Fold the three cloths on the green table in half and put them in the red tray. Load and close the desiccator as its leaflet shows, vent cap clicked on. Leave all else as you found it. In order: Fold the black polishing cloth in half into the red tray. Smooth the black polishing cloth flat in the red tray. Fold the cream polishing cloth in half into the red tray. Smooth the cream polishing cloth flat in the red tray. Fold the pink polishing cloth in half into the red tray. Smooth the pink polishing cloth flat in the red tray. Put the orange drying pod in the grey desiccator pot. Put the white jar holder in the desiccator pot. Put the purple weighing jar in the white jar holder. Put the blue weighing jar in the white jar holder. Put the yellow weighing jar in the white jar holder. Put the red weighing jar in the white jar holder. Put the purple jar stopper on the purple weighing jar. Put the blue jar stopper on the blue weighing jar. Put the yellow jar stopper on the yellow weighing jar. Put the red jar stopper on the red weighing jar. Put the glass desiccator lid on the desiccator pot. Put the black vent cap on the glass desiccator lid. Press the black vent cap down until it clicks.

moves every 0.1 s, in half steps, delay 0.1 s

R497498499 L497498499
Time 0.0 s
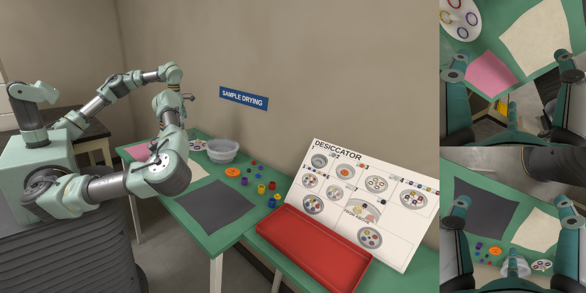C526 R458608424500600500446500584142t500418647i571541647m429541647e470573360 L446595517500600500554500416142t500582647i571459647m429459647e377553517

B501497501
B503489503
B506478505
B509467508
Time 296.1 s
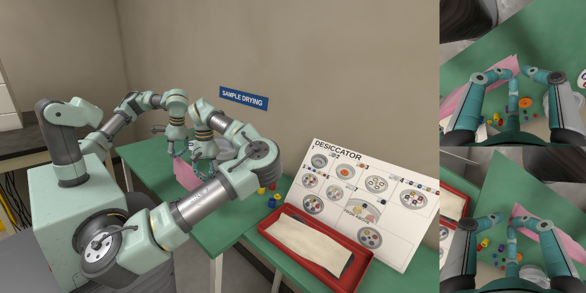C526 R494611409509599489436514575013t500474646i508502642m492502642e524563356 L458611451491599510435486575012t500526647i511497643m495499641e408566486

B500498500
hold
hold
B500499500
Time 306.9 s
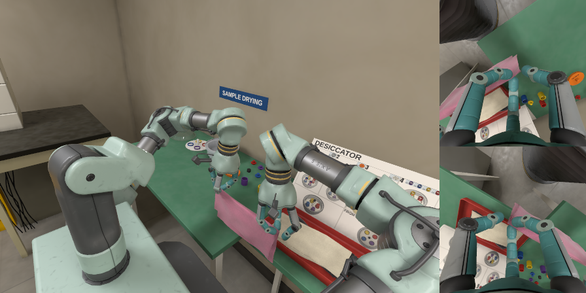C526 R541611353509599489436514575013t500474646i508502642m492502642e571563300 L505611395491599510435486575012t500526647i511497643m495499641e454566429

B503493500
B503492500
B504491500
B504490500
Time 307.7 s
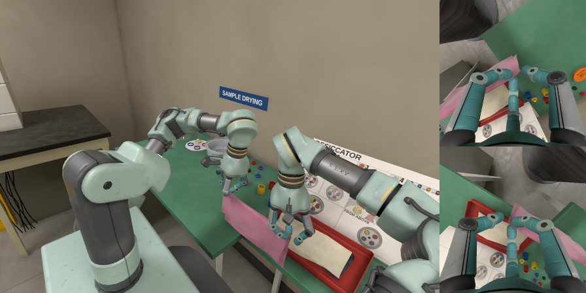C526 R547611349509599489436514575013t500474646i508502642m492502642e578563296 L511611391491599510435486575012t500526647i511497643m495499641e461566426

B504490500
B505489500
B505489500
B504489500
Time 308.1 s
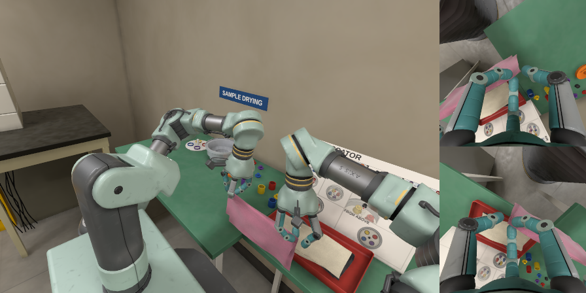C526 R551611347509599489436514575013t500474646i508502642m492502642e582563294 L515611389491599510435486575012t500526647i511497643m495499641e465566424

B504490500
B504490500
B504491500
B503491500
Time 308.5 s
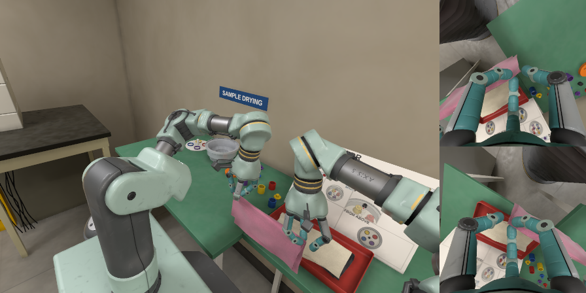C526 R555611345509599489436514575013t500474646i508502642m492502642e586563292 L520611387491599510435486575012t500526647i511497643m495499641e469566422

B503492500
B503492500
B503493500
B503494500
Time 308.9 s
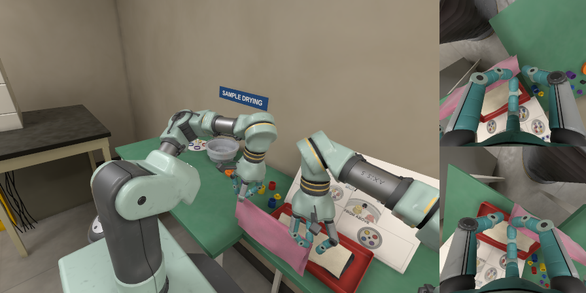C526 R559611343509599489436514575013t500474646i508502642m492502642e589563290 L523611386491599510435486575012t500526647i511497643m495499641e472566420

B503495500
B502495499
B501496500
B501497500
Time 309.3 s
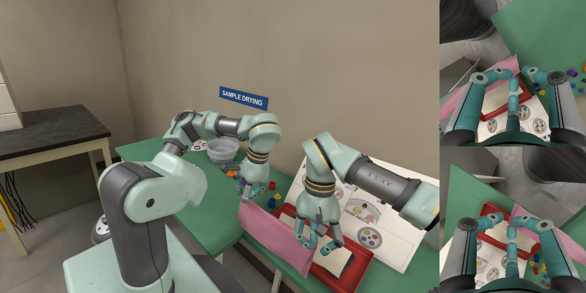C526 R561611342509599489436514575013t500474646i508502642m492502642e591563289 L525611385491599510435486575012t500526647i511497643m495499641e475566419

hold
B501499500
hold
B501498500
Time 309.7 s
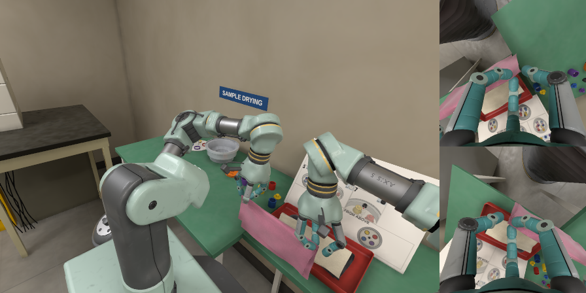C526 R561611342509599489436514575013t500474646i508502642m492502642e592563289 L526611384491599510435486575012t500526647i511497643m495499641e475566418

B501497500
B501495500
B502494500
B503493500
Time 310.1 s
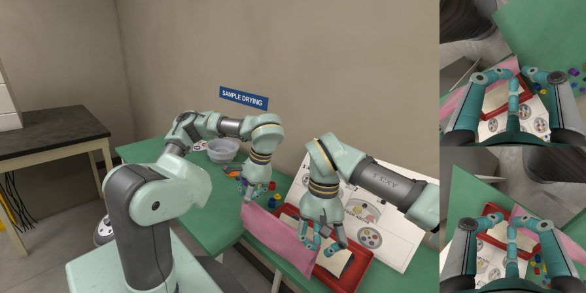C526 R563611341509599489436514575013t500474646i508502642m492502642e593563288 L527611384491599510435486575012t500526647i511497643m495499641e476566418

B504492500
B504491500
B504490500
B504490499
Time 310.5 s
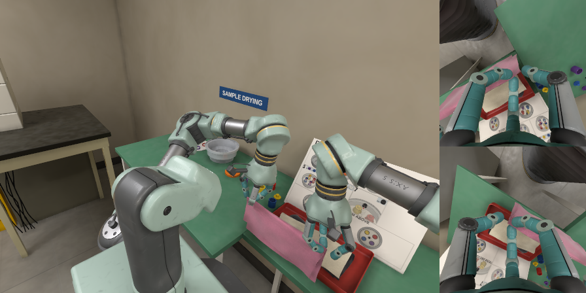C526 R566611340509599489436514575013t500474646i508502642m492502642e596563287 L530611382491599510435486575012t500526647i511497643m495499641e480566416

B504490499
B504490500
B504490500
B504491500
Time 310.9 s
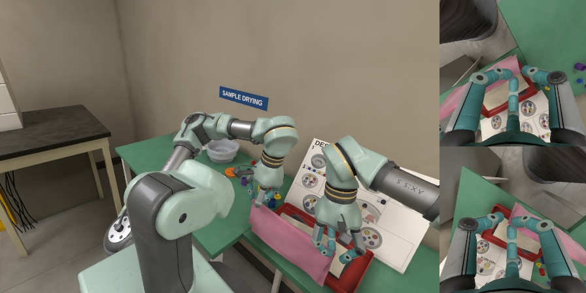C526 R570611337509599489436514575013t500474646i508502642m492502642e600563285 L534611380491599510435486575012t500526647i511497643m495499641e484566414

B503492500
B503493500
B502493500
B502495500
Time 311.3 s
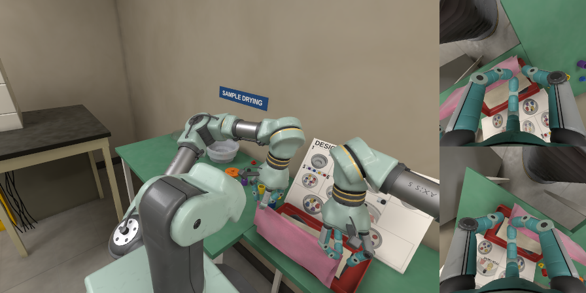C526 R573611336509599489436514575013t500474646i508502642m492502642e604563283 L537611378491599510435486575012t500526647i511497643m495499641e487566413

B501496500
hold
hold
hold
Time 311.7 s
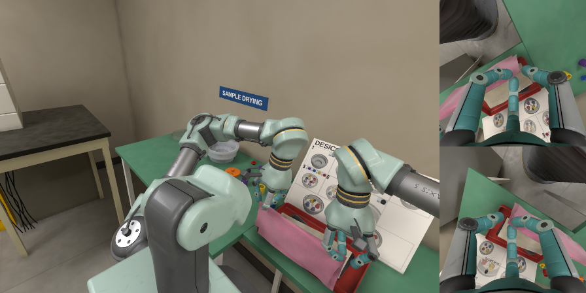C526 R575611335509599489436514575013t500474646i508502642m492502642e605563282 L539611377491599510435486575012t500526647i511497643m495499641e489566412

hold
R499500498 L499500498
R502504499 L502504499
R503512501499500498500 L503512501503500501500
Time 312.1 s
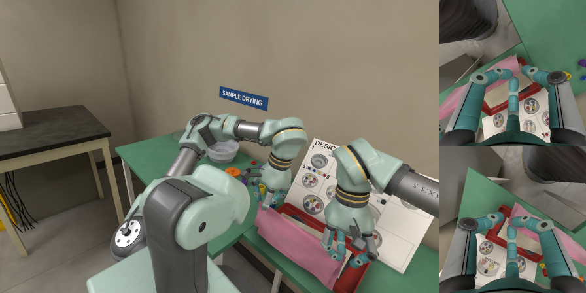C526 R574611335509599489436514575013t500474646i508502642m492502642e605563282 L538611377491599510435486575012t500526647i511497643m495499641e489566412

R505518504498500497500 L503518501504500503500
R507526508496500497500 L504528503504500503500
R509532509495500496500 L505534504504500503500
R513534511495500496500 L509536509505502504500
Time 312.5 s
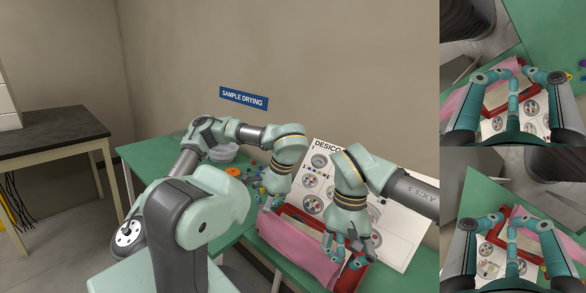C526 R576615336510599488436516575013t500474646i508502642m492502642e605564283 L539615378489599512435484575012t500526647i511497643m495499641e490568412

R515534515 L513534511
R519528517498500497500 L517528514504500503500
R521524518 L519524517
R522518520 L522518520
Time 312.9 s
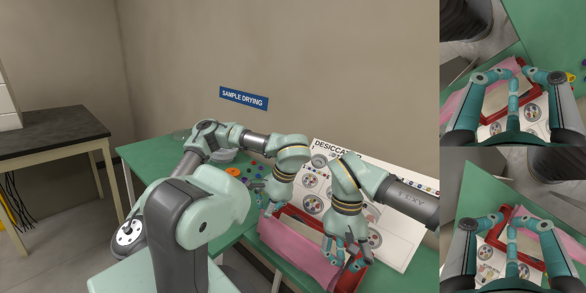C526 R579621339512598486436519575013t500474646i508502642m492502642e606567286 L542621381488598514436481575012t500526647i511497643m495499641e492571412

R525516520 L522516520
R526514522 L523514521
R526514522 L526514522
R526514522 L526514522
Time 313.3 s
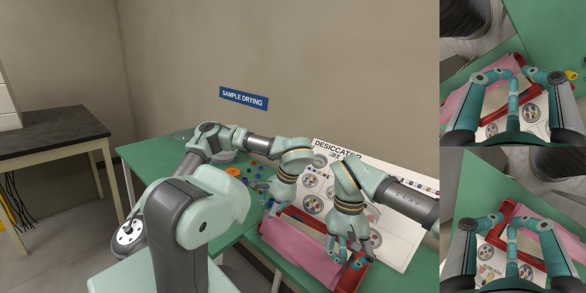C526 R584624343512598485436519575013t500474646i508502642m492502642e606569288 L546624385487598514436481574012t500526647i511497643m495499641e494573412

R526512522 L525512520
R525512520 L523512521
R524510519 L523510521
R522510520 L522510520
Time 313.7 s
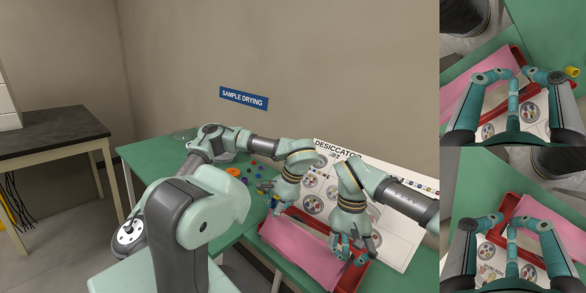C526 R588627347512598485436519575013t500474646i508502642m492502642e605571289 L551627389487598514436481574012t500526647i511497643m495499641e496574412

R522508520 L522508520
R522508520 L522508520
R524508519 L522508520
R524508519 L522508520
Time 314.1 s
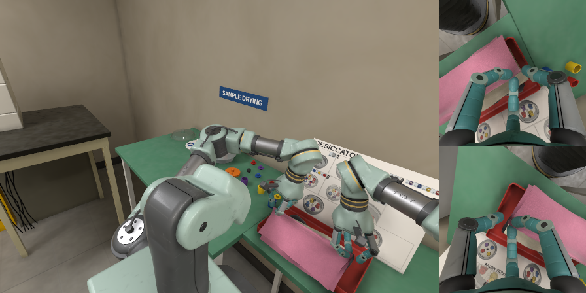C526 R593629351512598485436519575013t500474646i508502642m492502642e605572292 L555629393487598514436481574012t500526647i511497643m495499641e498575411

R524510519 L521508518
R521510518 L521510518
R521512518 L520510516
R518510515 L519512514
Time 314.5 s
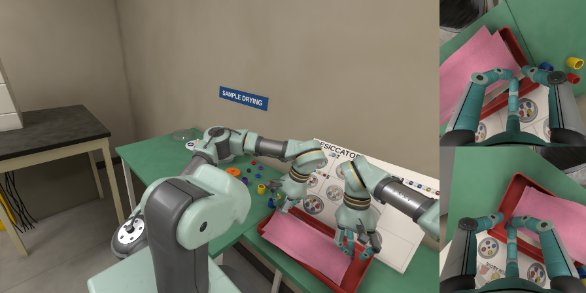C526 R597631355512598485436519575013t500474646i508502642m492502642e604573294 L560631396487598514436481574012t500526647i511497643m495499641e500576410

R517512514 L517510514
R516510512 L514512513
R516512512 L514510513
R516512512 L514512513
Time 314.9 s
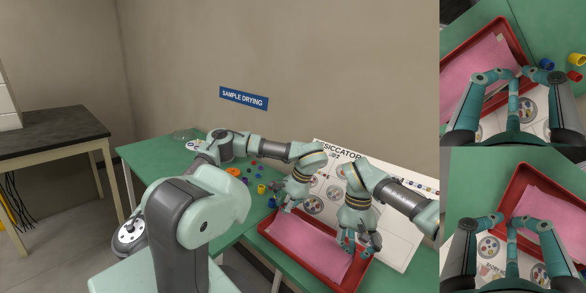C526 R600634357512598485436519575013t500474646i508502642m492502642e604575296 L563634399488598514436481574012t500526647i511497643m495499641e502578410

R514514513 L516512512
R514514513 L513514511
R513514511 L513516511
R512514509 L510516510
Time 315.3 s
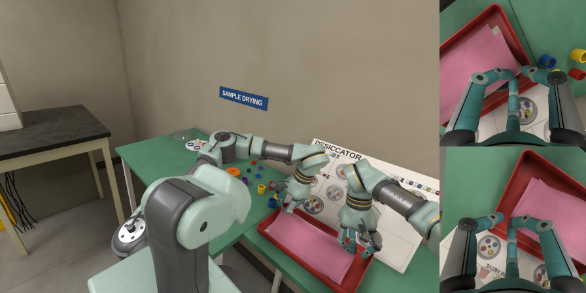C526 R603637360512598485436519575013t500474646i508502642m492502642e603577298 L566637401488598514436481574012t500526647i511497643m495499641e504580409

R511514508 L512514509
R511514508 L511512508
R511514508 L508514507
R508512507 L507514505
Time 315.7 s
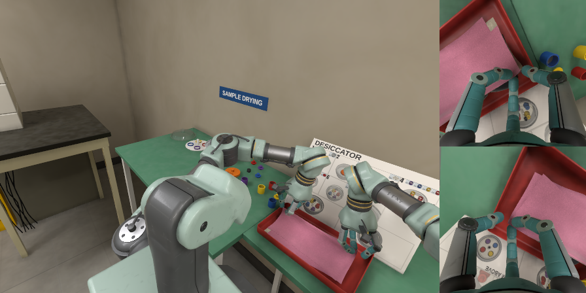C526 R606640362513598485436519575013t500474646i508502642m492502642e603579300 L568640403488598514436481574012t500526647i511497643m495499641e506582409

R508512507 L507516505
R507512505 L507514505
R507514505 L507514505
R506512503 L506512506
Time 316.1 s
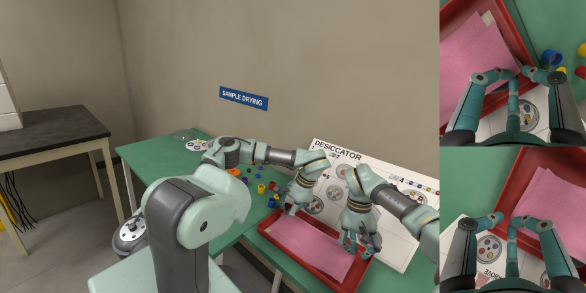C526 R608642364513598485436519575013t500474646i508502642m492502642e602581301 L570643405488598514436481574012t500526647i511497643m495499641e507584409

R505510504 L505510504
R504506503 L502506503
L500502500
L499500498
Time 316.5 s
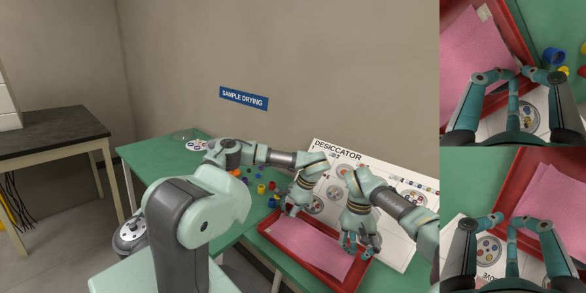C526 R609644365512598485436519575013t500474646i508502642m492502642e602583302 L571645406488598514436481574012t500526647i511497643m495499641e508585408

L499498498
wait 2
R501498497t500501500i516512505m484512505 L499498498t500499500i513489504m480486506
R502500499i519515506m481514506 L500498500i515487505m476484506
R503500501i520514505m480514505 L503500501i516487505m476484506
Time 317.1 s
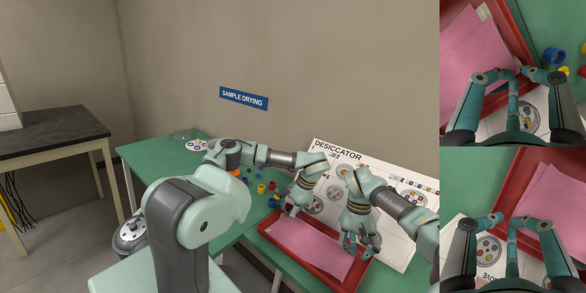C526 R609645365513598485436519575015t500474646i509504642m491504642e602583302 L571645406488598514436481574014t500526647i511496643m494498642e508586408

R504500503i507504501m493504501 L504500503i505496502m492495502
R504500503i499499500m501499500 L504500503i499501500m502501500
R504500503i496497499m504497499 L504500503i497503499
R501500502 L503500501m504503499
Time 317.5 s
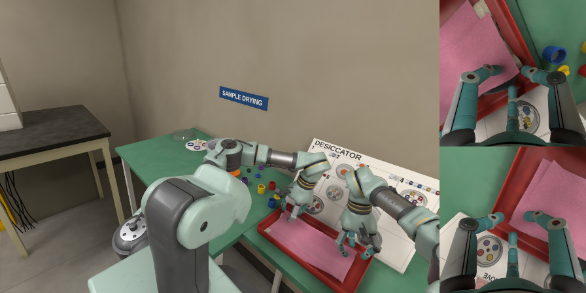C526 R610645365513598485436519575040t500474646i525515647m475515647e602583303 L572646406488598514436481574039t500525647i524485648m474485648e509586408

Rm502499500 L503500501
R500498500i499499500
R501498497
hold
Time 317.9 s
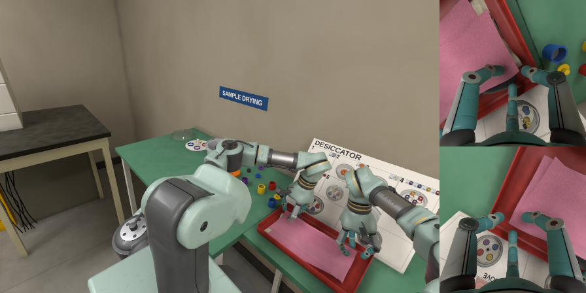C526 R610645366513598485436519575035t500474646i522513646m478513647e601584304 L573646407488598514436481574035t500525647i522487647m478487647e510586408

hold
hold
R498494497t500496500i504502500m496502500 L498494497t500504500i503498500m496498500
R496490497t500487500i511506500m489506500 L498490497t500512500i510494500m489494500
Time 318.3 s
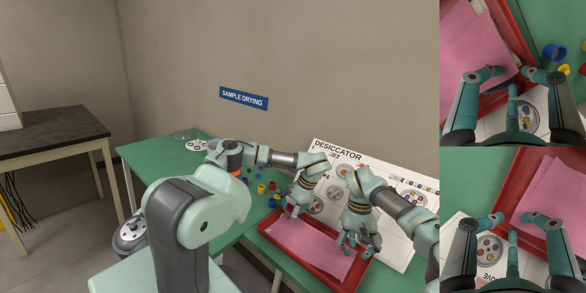C526 R610645366513598485436519575035t500474646i522513646m478513647e601584304 L573646407488598514436481574035t500526647i522487647m478487647e510586408

R495484496t500480500i518510500m482510500 L495482496t500520500i517490500m482490500
R494478494t500482500i517510500m483510500 L494476494t500525500i522487500m478487500
R493468492 L492468493t500526500i524486500m477486500
R491460491 L490462490
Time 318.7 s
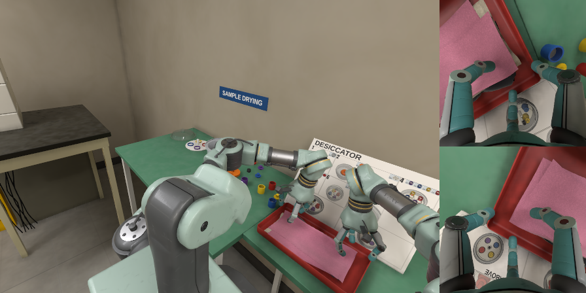C526 R610643365513598485436519575073t500455647i538522647m462522647e601582303 L572643407488598514436481574078t500548647i540477647m460477647e509585408

R485458490i502501500 L488460486
R481462490501500502500 L488460482
R478470489506500506500 L487470477495500496500
R476478490510500510500 L486476471490500490500
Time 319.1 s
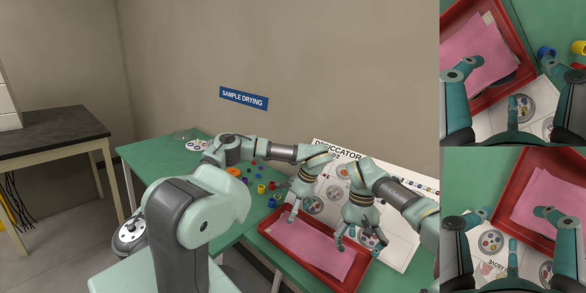C526 R607636364512598486436519575080t500452647i541524647m458524647e601578302 L570637404488598514436481574107t500562647i554469647m447469647e508580407

R473486492517500514500 L487486468486500487500
R470492492518500515500 L486490462483500486500
R467494491519500517500 L485496460483500486500
R466496492519500517500 L486496458482500485500
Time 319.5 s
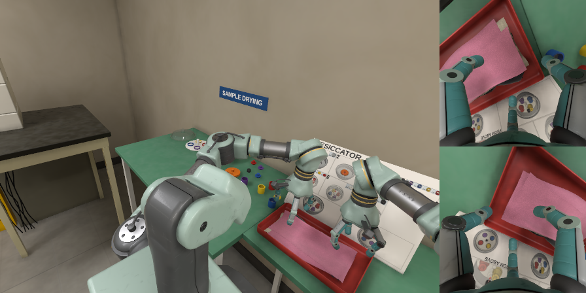C526 R602634364504600495435506576080t500452647i541524647m458524647e604578297 L568634399495600506435492576108t500562647i554469647m447469647e503581410

R464496493519500517500 L485498460482500485500
R464498493519500517500 L485498460482500485500
R466498492518500515500 L485498460483500486500
R466498492518500515500 L486498458483500486500
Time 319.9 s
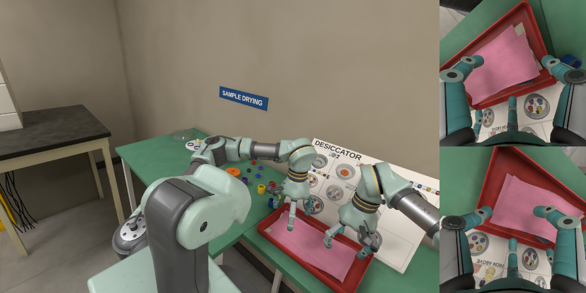C526 R596634363494600507435491576080t500452647i541524647m458524647e609583290 L566635392505600495435507576108t500562647i554469647m447469647e498586415

R466498492518498515500 L486498458483500486500
R464498493517498518500 L486498459483500486500
R467498493517500518500 L485498460483502486500
R468500495519500517500 L486498462485502485500
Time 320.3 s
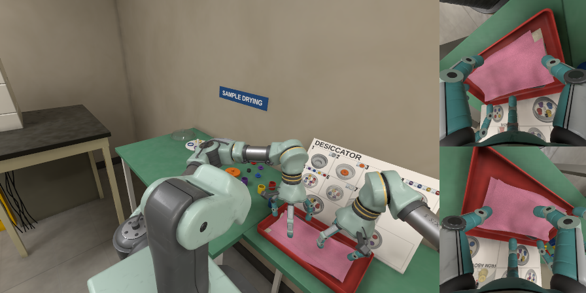C526 R590634362485597518436477574080t500452647i541524647m458524647e613589285 L564635384513598485436520574108t500562647i554469647m447469647e493592418

R471502493519500517500 L487504464484500484500
R474506494518500515500 L489506467485500485500
R478510494 L491510475488500491500
R482516496506500506500 L492514482
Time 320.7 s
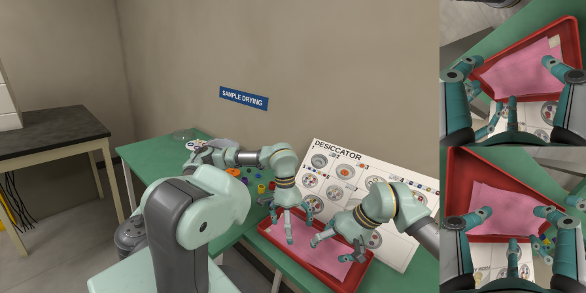C526 R584635362476593528440463570080t500452647i541524647m458524647e616597280 L562635378521595476439532572108t500562647i554469647m447469647e489599420

R489520497 L496520489
R495522498 L498522492
R499520498 L498520497
R499516498 L499516498
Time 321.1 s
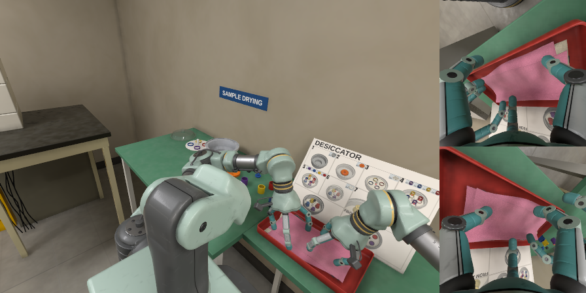C526 R583638362474592530440461570080t500452647i541524647m458524647e616601279 L561639376522594474439534572108t500562647i554469647m447469647e488603420

R498510497 L497510499
R496506497 L499506498
hold
L499500498
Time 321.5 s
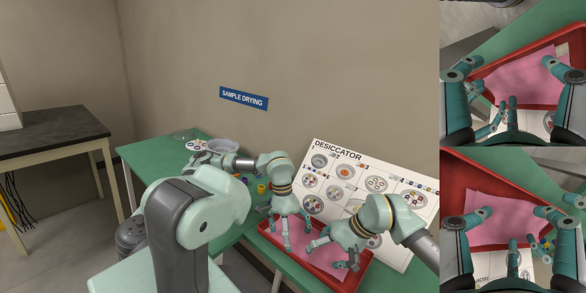C526 R583641362474592530440461570080t500452647i541524647m458524647e616603279 L561641376522594474439534572108t500562647i554469647m447469647e487605420

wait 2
R499498498 L499500498
R499500498 L498502497
R498504497 L498504497
R498508497 L498506497
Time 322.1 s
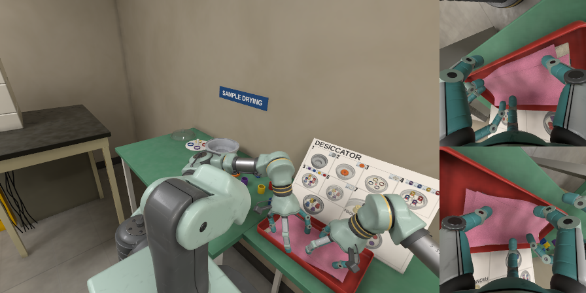C526 R583641362474592530440461570080t500452647i541524647m458524647e616603279 L561642376522594474439534572108t500562647i554469647m447469647e487605420

R498510497 L496508497
R498508497 L496508497
R498506497 L496508497
R499504498
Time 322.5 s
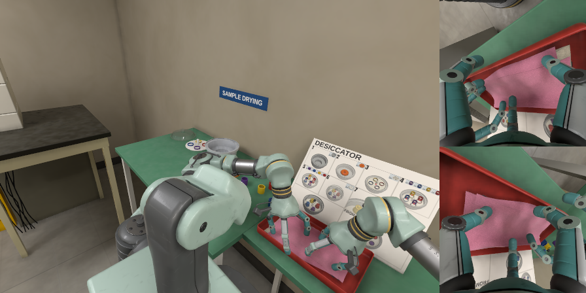C526 R582643362474592529440461570080t500452647i541524647m458524647e616604278 L561644376522594474439534572108t500562647i554469647m447469647e487607420

R499502498 L498502497
hold
hold
L499498498
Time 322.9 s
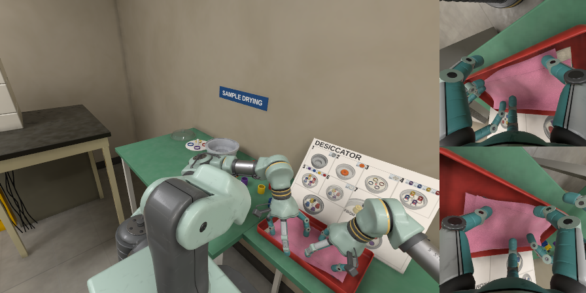C526 R582644362474592530440461570080t500452647i541524647m458524647e616605278 L561645376522594474439534572108t500562647i554469647m447469647e487607420

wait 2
R497498499 L499498498
R497500499
R497502499 L499500498
R497502499
R497502499
R497502499
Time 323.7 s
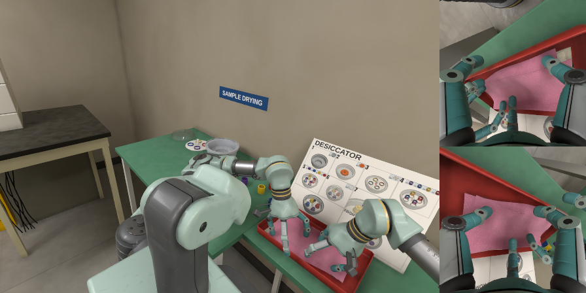C526 R582644362474592530440461570080t500452647i541524647m458524647e616605278 L561645376522594474439534572108t500562647i554469647m447469647e487607420

R497502499
R497502499 L501500497
R497504499 Lt500500499
hold
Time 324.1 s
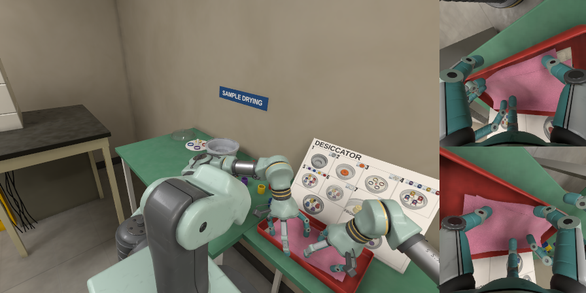C526 R582645362474592530440461570080t500452647i541524647m458524647e616606279 L561645376522594474439534572108t500562647i554469647m447469647e487607420

Rt500499500
R497500499
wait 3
R499500498
R502500495 Lt500499501
R502500492t500498501
